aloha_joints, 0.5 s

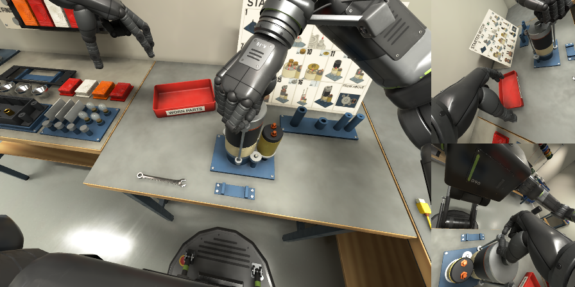R joints 96 17 -63 94 131 -98 -60, 343 7 1018, -10 7 -99, -85 51 12, 2, tips 17 34 106, 18 58 108, 7 43 74, -10 40 66, -21 39 60. L joints 105 66 -63 101 111 -86 -14, 458 277 1064, 0 -1 -100, -57 82 -1, 94, tips 15 8 124, 24 -101 125, 6 -102 125, -10 -41 66, -21 -39 59. Torso joints 196. Base. Camera 140 15 1266, 53 12 -84, 17 -98 -2
[1.841, 1.157, -1.101, 1.767, 1.930, -1.497, -0.244, 0.98, 0.015, 0.008, 0.124, 0.024, -0.101, 0.125, 0.006, -0.102, 0.125, -0.010, -0.041, 0.066, -0.021, -0.039, 0.059, 1.672, 0.304, -1.092, 1.633, 2.292, -1.716, -1.050, 0.02, 0.017, 0.034, 0.106, 0.018, 0.058, 0.108, 0.007, 0.043, 0.074, -0.010, 0.040, 0.066, -0.021, 0.039, 0.060, 0.196, 0.000, 0.000, 0.000]

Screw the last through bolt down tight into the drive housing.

[1.842, 1.156, -1.101, 1.769, 1.930, -1.498, -0.242, 0.98, 0.015, 0.008, 0.124, 0.024, -0.101, 0.125, 0.006, -0.102, 0.125, -0.010, -0.041, 0.066, -0.021, -0.040, 0.059, 1.686, 0.448, -1.110, 1.803, 2.203, -1.464, -0.755, 0.00, 0.018, 0.041, 0.103, 0.020, 0.050, 0.104, 0.007, 0.043, 0.071, -0.010, 0.040, 0.063, -0.021, 0.039, 0.057, 0.196, 0.000, 0.000, 0.000]
